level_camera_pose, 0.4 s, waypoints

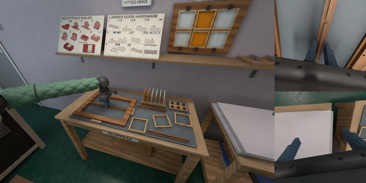R 599 283 277, 0 100 0, -99 0 10, 110. L -243 537 638, 1 100 0, -27 0 -96, 20. Base. Head 6 32. Camera 570, 0 54 84, 100 0 0
R650571319500600500401500510110 L439634410501600500473500404020 B500500500 E500500

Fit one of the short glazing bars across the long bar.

L439632410500600500474500404020 E499500
